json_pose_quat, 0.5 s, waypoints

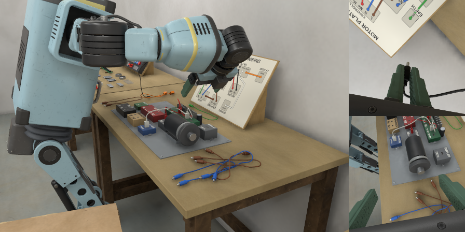R 300 -485 255, 0 70 -72, 100 0 -1, 100. L 492 137 278, 92 -11 -38, -11 85 -51, 11. Base. Camera -190 -1262 518, 43 83 -35, 89 -46 0
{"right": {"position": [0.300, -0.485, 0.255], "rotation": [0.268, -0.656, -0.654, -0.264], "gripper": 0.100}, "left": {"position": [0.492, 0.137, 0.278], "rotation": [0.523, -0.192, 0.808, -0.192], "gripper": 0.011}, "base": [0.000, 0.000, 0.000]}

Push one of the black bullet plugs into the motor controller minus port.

{"right": {"position": [0.300, -0.485, 0.254]}, "left": {"position": [0.451, -0.017, 0.214], "rotation": [0.407, -0.045, 0.903, -0.133], "gripper": 0.000}}
